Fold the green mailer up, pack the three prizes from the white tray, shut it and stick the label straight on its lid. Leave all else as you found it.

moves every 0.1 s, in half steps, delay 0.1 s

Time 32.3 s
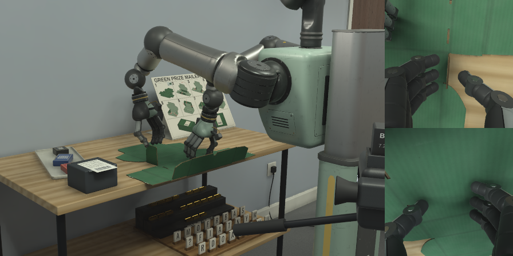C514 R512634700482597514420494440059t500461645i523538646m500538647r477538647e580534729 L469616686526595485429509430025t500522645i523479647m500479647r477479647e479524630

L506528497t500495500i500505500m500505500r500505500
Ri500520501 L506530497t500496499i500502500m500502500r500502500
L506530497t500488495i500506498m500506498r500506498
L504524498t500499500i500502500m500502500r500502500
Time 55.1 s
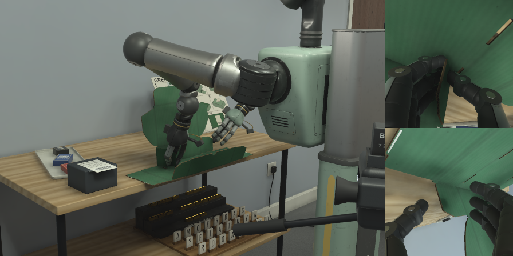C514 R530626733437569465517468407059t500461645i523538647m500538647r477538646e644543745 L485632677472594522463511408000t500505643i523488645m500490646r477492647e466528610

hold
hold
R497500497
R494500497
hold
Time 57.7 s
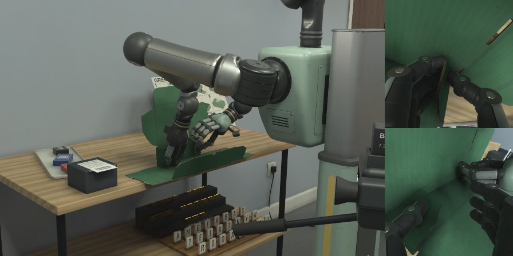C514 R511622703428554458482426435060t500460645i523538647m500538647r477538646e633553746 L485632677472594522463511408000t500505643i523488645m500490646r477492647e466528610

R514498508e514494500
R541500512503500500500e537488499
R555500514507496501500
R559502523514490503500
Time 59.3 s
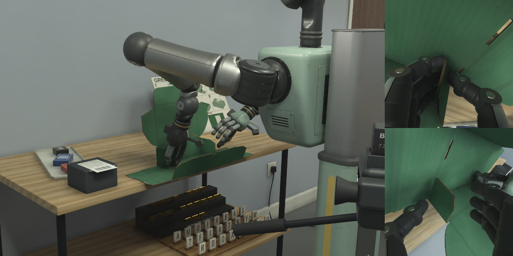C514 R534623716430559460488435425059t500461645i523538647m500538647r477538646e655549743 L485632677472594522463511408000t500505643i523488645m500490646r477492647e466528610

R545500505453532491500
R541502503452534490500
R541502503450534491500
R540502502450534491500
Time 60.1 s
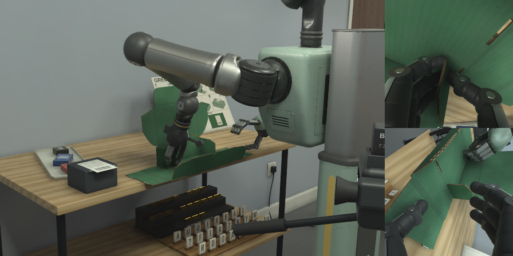C514 R554623719417541462456410499059t500461645i523538647m500538647r477538646e679554731 L485632677472594522463511408000t500505643i523488645m500490646r477492647e466528610

R527508460456532491500
R517508456463526492500
R509508462473518496500
R505504477486510497500
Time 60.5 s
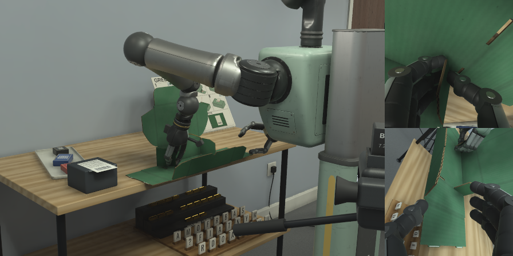C514 R560624712411535470455419537059t500461645i523538647m500538647r477538646e686554725 L485632677472594522463511408000t500505643i523488645m500490646r477492647e466528610

hold
R499500499
hold
R496500496
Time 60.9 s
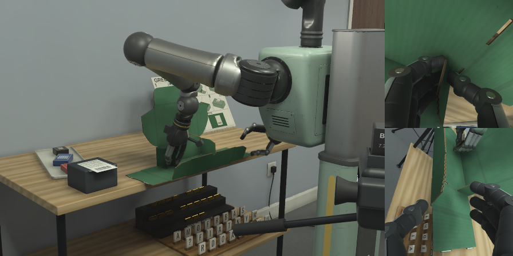C514 R560625709411534472456422545059t500461645i523538647m500538647r477538646e687554725 L485632677472594522463511408000t500505643i523488645m500490646r477492647e466528610

R488498489
R480498481
R470496477
R463492481
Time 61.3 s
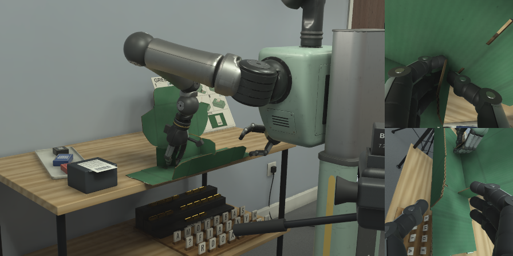C514 R558625707411534471456422544059t500461645i523538647m500538647r477538646e685555726 L485632677472594522463511408000t500505643i523488645m500490646r477492647e466528610

R459488502e468502525
R459484522e467498523
R458482532
R457484528
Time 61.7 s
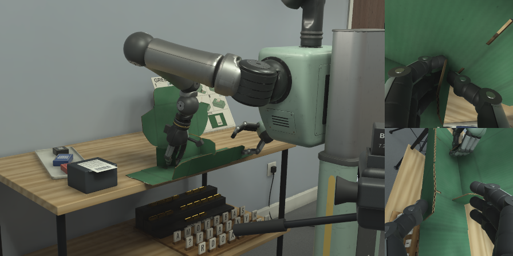C514 R550623707411534471456422544060t500460645i523538647m500538647r477538646e679555731 L485632677472594522463511408000t500505643i523488645m500490646r477492647e466528610

R451486519500498500500
R448486508503496500500
R448486494506494497500
R451486478507490496500
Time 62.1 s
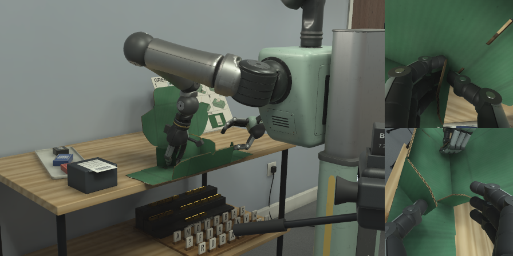C514 R540620712411535470455422543061t500459645i523538647m500538647r477538646e670556736 L485632677472594522463510408000t500505643i523488645m500490646r477492647e466528610

R457488467510486496500t500502500
R462490458510482496500e451488522
R468492453510476496500
R475496451508470497500
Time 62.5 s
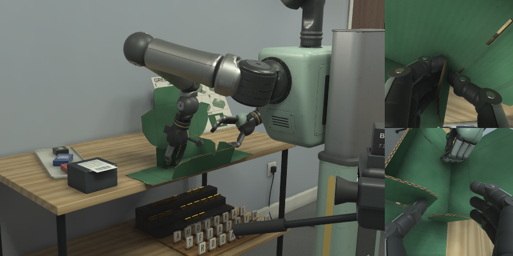C514 R531617706416539463449421533060t500460645i523538647m500538647r477538646e660555741 L485632677472594522463510408000t500505643i523488645m500490646r477492647e466528610

R482500449507466496500
R486504448507464496500t500501499
R492508448506462497500
R496510452504462498500
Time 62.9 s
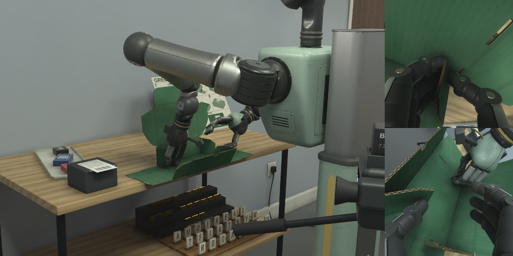C514 R527617695428544446440421515059t500461645i523538647m500538647r477538646e648553744 L485632677472594522463510408000t500505643i523488645m500490646r477492647e466528610

R503512459503468497500e448488508
R506510470501476499500t500499500
R504500501500502500500
R502488532497530500500t500498501
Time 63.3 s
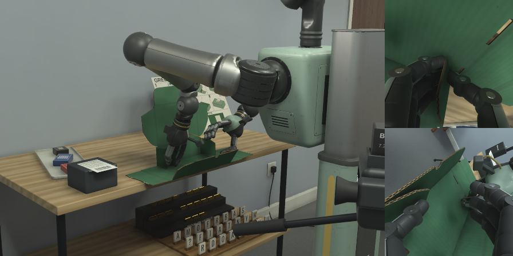C514 R528620686443546432438422498058t500462644i523538647m500538647r477538646e638551746 L485632677472594522463511408000t500505643i523488645m500490646r477492647e466528610

R511484549494542503500
R520486552493542504500
R535490550490540504500
R546496547490538504500
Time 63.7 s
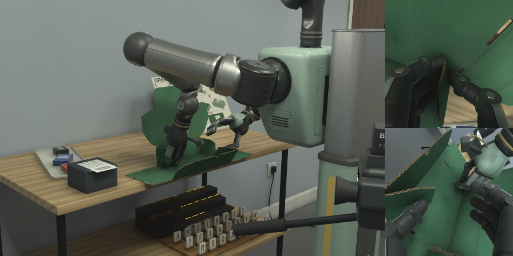C514 R530617695427543447441421517060t500460645i523538647m500538647r477538646e652553743 L485632677472594522463511408000t500505643i523488645m500490646r477492647e466528610

R553500543489534506500
R557502533489530509500
R557508504492522517500
R552514475496516527500
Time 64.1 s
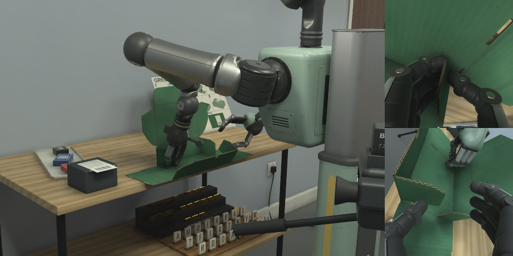C514 R541616705414536465452421537060t500460645i523538647m500538647r477538646e671555735 L485632677472594522463511408000t500505643i523488645m500490646r477492647e466528610

R540518455496510530500
R523516447498506528500
R495510448499504518500
R471506453
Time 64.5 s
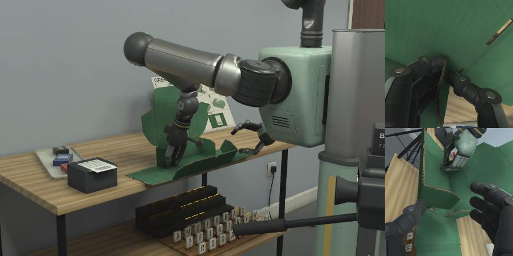C514 R550619698405517472472414543060t500460645i523538647m500538647r477538646e677560731 L485632677472594522463511408000t500505643i523488645m500490646r477492647e466528610

R459502458497500500500
R458498468493502496500
R463494492484506490500
R472492515477508486500
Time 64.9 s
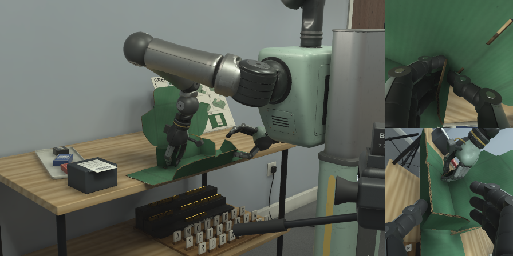C514 R543620689405514473474415546060t500460645i523538647m500538647r477538646e668567735 L485632677472594522463511408000t500505643i523488645m500490646r477492647e466528610

R478490523477508486500t500501500
R484492523481508488500
R506498514497502497500
R530502506514496508500
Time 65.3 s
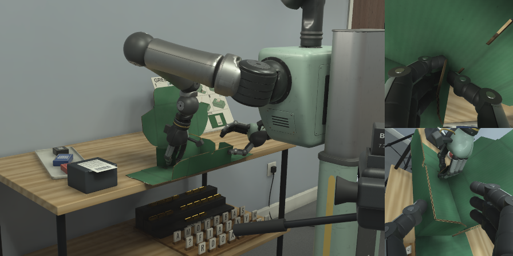C514 R538618693405519476470426560061t500459645i523538647m500538647r477538646e666565736 L485632677472594522463511408000t500505643i523488645m500490646r477492647e466528610

R538504501519494509500
R530502498514494508500
R514502497509496505500
hold
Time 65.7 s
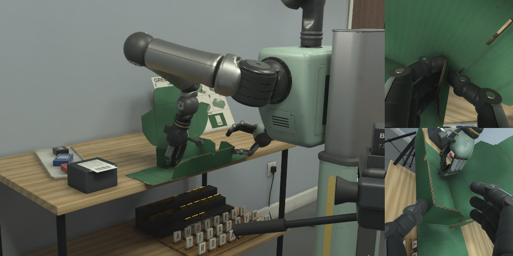C514 R545619694405516474472419551060t500460645i523538647m500538647r477538646e672564734 L485632677472594522463511408000t500505643i523488645m500490646r477492647e466528610

R499500499
hold
R501500501497500497500t500502500i500498500m500498500r500498500
R520506508484502490500t500505500i500495500m500495500r500495500
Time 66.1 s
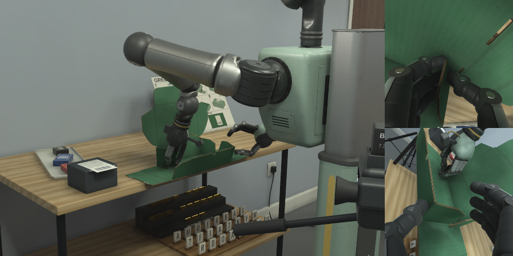C514 R545619694405516474473418550060t500460645i523538647m500538647r477538646e673564733 L485632677472594522463511408000t500505643i523488645m500490646r477492647e466528610

R543510519470504482500
R566516527457506473500t500505500i500495500m500495500r500495500
R579518534448508467500t500503499i500499500m500499500r500499500
R584520536443510465500t500512497i500494499m500494499r500494499
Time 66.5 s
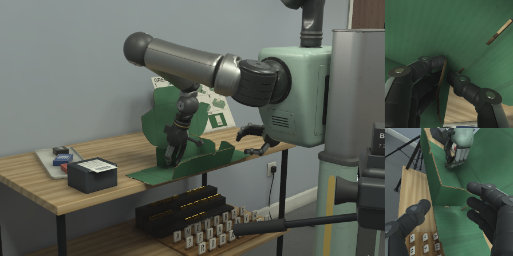C514 R556622699407524473464438570050t500465645i523533647m500533647r477533646e681559728 L485632677472594522463511408000t500505643i523488645m500490646r477492647e466528610

R586522538441508463500t500502500i500498500m500498500r500498500
R581528536443508464500t500507499i500496500m500496500r500496500
R576536537447508469500t500497501i500501500m500501500r500500501
R554556527460504484500i500501500m500501500
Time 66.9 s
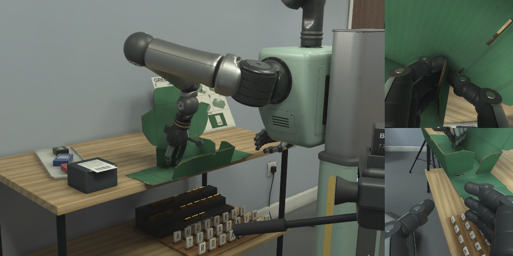C514 R575628707412534466459484590041t500471644i523529646m500530646r477530646e694551718 L485632677472594522463511408000t500505643i523488645m500490646r477492647e466528610

R529574519473502499500r500501500
R507582513485500510500
R496580510493500513500
R480564509497500509500
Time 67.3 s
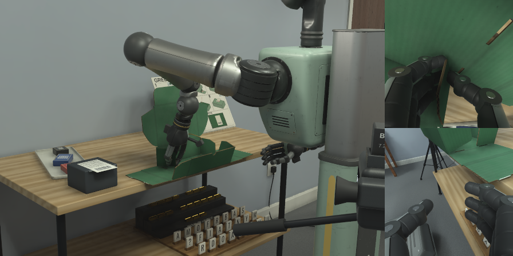C514 R581643711412527461460500592045t500468645i523531646m500531646r477531647e689555723 L485632677472594522463511408000t500505643i523488645m500490646r477492647e466528610

R465542511499500504500
R456522511
R456504511
R468482508
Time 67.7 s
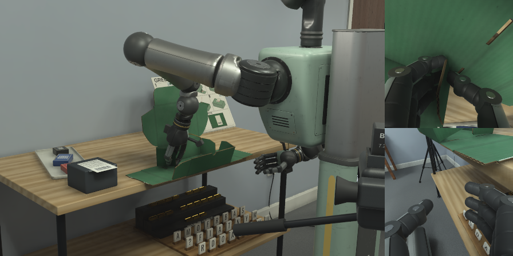C514 R573651714411524461459500591045t500468645i523531646m500531646r477531646e678565730 L485632677472594522463511408000t500505643i523488645m500490646r477492647e466528610

R479464505
R489452500504500496500
R494446500507500493500
R494444497513496493500
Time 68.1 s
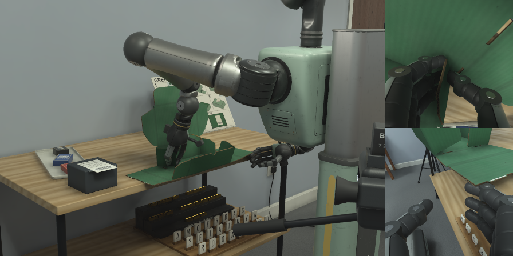C514 R570644715412526461460499592045t500468645i523531646m500531646r477531646e679562730 L485632677472594522463511408000t500505643i523488645m500490646r477492647e466528610

R491444497522490494500
R487452505537480499500
R486462512551470505500
R483470515557464510500
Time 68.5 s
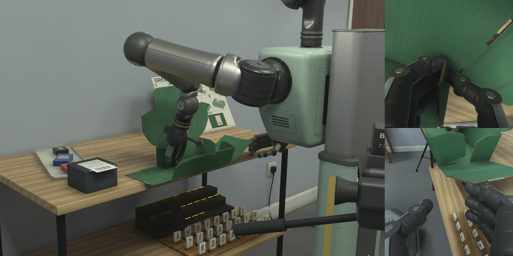C514 R568633715416537459450481585045t500468645i523530646m500531646r477531646e685555726 L485632677472594522463511408000t500505643i523488645m500490646r477492647e466528610

R481474515557462513500
R478478515557460513500i500502500
R473478513554458513500
R471476511553456514500i500502501e462490531
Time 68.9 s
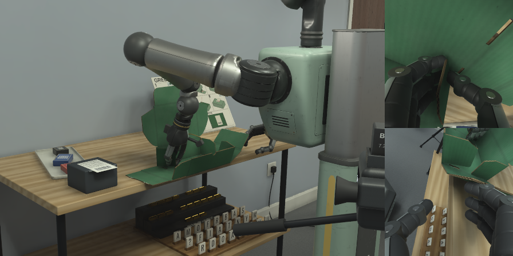C514 R564628719425548454434446552045t500468645i523530646m500531646r477531646e683554728 L485632677472594522463510408000t500505643i523488645m500490646r477492647e466528610

R466476509553456514500
R463476506550456514500
R460476501548454513500
R456476494547452512500
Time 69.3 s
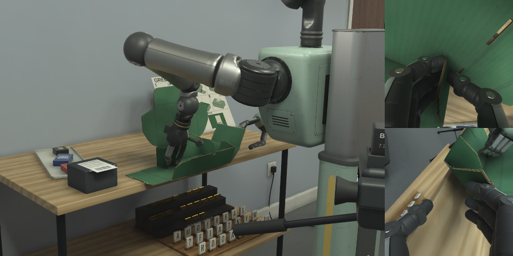C514 R558623721435558451432427505045t500468645i523532647m500531646r477531646e674552734 L485632677472594522463510408000t500505643i523488645m500490646r477492647e466528610

R450478488545452510500
R449484481540456508500e424476533
R450488474534462505500e424474527
R456492471524474501500i500500499e434480520
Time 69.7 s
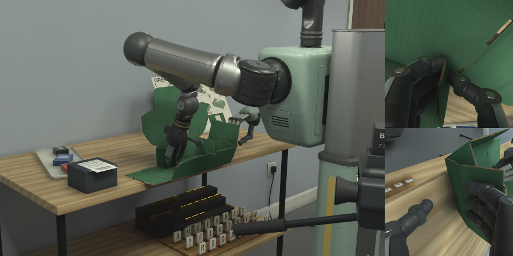C514 R548620718447569450444428460045t500468645i523531647m500531646r477531646e660548741 L485632677472594522463511408000t500505643i523488645m500490646r477492647e466528610

R461494468517486497500e444482515
R470496471510494496500e456488511
R474496475504498496500
R478498476503500497500
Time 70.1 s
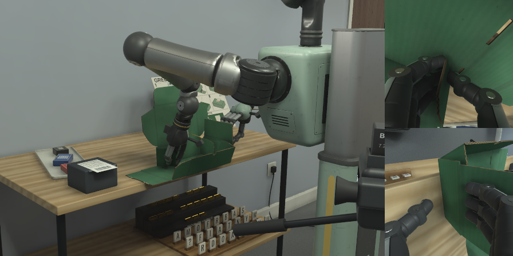C514 R540619713453575453448434446045t500468645i523531646m500531646r477531646e648544744 L485632677472594522463511408000t500505643i523488645m500490646r477492647e466528610

R478500476503500497500
R478504476503500497500
R478506476503500497500
R477510475504500496500i500501501
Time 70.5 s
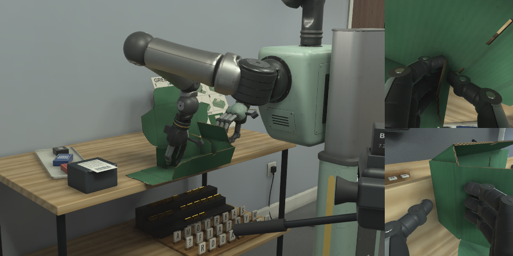C514 R536619708455577454447436445044t500468645i523530646m500529646r477529646e643543745 L485632677472594522463510408000t500505643i523488645m500490646r477492647e466528610

R475516474507500493500m500503501r500503501
R477520475510500490500i500503501
R481524479512500487500i500504502r500503501
R485530483517500483500i500506502r500501500
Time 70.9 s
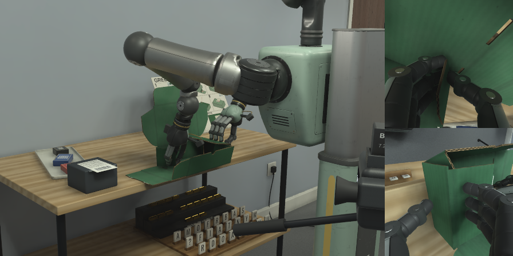C514 R532621704459581458444441442046t500468645i523529645m500531647r477531647e635543746 L485632677472594522463510408000t500505643i523488645m500490646r477492647e466528610

R490536487522502477500i500504503r500499500
R500538492533502468500m500498500r500498500e401466488
R508548491541502457500e371454476
R510560490548502447500i500495501m500494501r500495501e332446453
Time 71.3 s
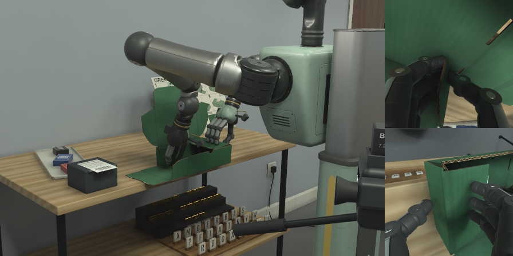C514 R531622703471592472437460434051t500468645i523538647m500536646r477535646e622538745 L485632677472593522463510407000t500505643i523488645m500490646r477492647e466528610

R494502500500500500500t500497500i500495501m500496501r500496501 L494504500500500500500
R499508504486500512500i500495503m500496503r500497502
Rt500497500
hold
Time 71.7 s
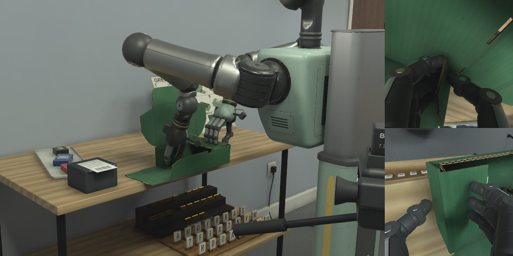C514 R530621703473593473436462433051t500466645i523536648m500534647r477534647e618534744 L484632677472593522463511408000t500505643i523487646m500490646r477492647e466528609

Ri500495499 Li500501500r500513495
Rr500499500 Lr500513494
Rr500501500 Li500502500
R510506493503508497500 L501508496
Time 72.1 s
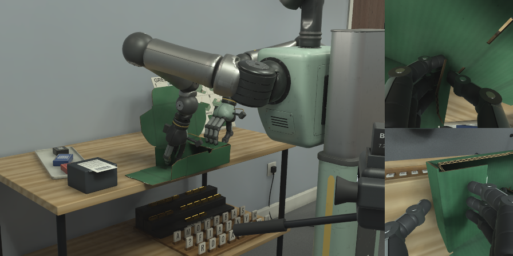C514 R529621703474593475435464433050t500465645i523534648m500533647r477532647e616533744 L484632677472593522463511408000t500505643i523487646m500490647r477492647e466528610

R518506487504518496500m500499500 L501512496
R525504480504528496500i500497499r500501500 L501514496
R531504474503536494500 L503518494i500501500
R528504477501540496500m500498499
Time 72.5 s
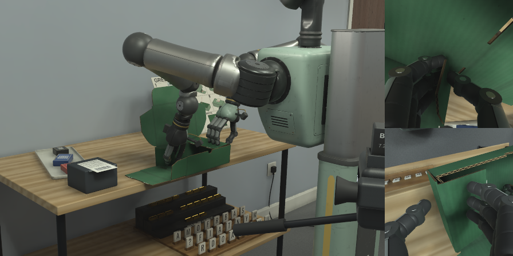C514 R533621700472594481425466443051t500465645i523533647m500534647r477533647e617533744 L484632677472593522463511408000t500505643i523487646m500490647r477492647e466528610

R522504483503540497500
R517504485501540499500
R515504487501542499500
R512504487500542497500i500500499
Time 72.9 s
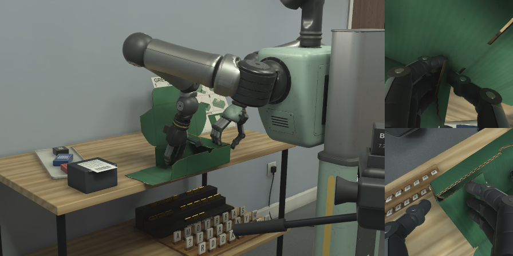C514 R536620697468594491411467468051t500465645i523532646m500534647r477536647e618533744 L484632677472593523464511408000t500505643i523487645m500490646r477492647e466528610

R511504486499540499500r500497499
R507506484500540500500i500501500
R504506482501540499500i500502501r500496499e449486487 L503518494
R495506479500538497500r500496499e442482483
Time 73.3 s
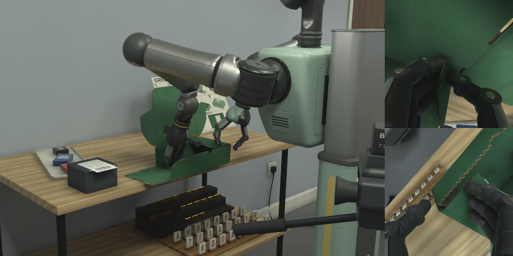C514 R538620694466594501406466495052t500465645i523532646m500535647r477536646e613532743 L484632677471593523464511408000t500505643i523487645m500490646r477492647e466528610

R487506479500534497500r500495499
R483506486499522499500r500495500
R484504496499512499500
R487504505
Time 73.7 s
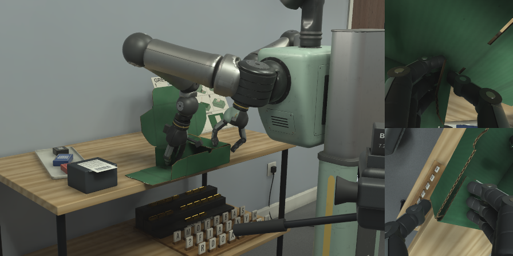C514 R535620691467594508407466514050t500465645i523534647m500532646r477532645e602529739 L484632677472593523464512408000t500505643i523487645m500490646r477492647e466528610

R490506507m500501500
R493506507m500502500r500502502
R495506509r500503502
Rr500504502
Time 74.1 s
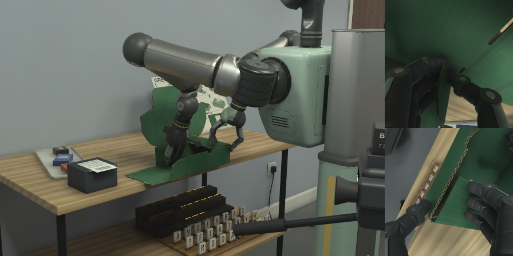C514 R533620692467594509407466515050t500465645i523534647m500533646r477530645e600529739 L484632677471593523464512408000t500505643i523487645m500490646r477492647e466529610

Rr500504502
Rr500504502
Rr500505502
hold
R499506504r500504501
R497504506r500503501
R496502504
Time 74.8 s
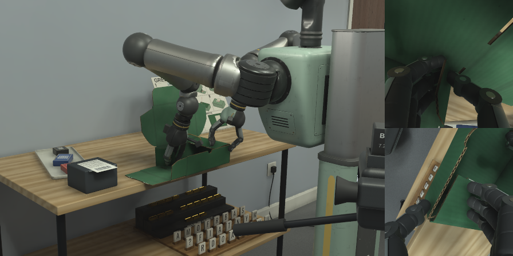C514 R533620692467594509407466515052t500464645i523534647m500534646r477534647e600529739 L484632677472593523464512408000t500505643i523487645m500490646r477492647e466529610

R496500504r500501500
hold
hold
Rr500499500
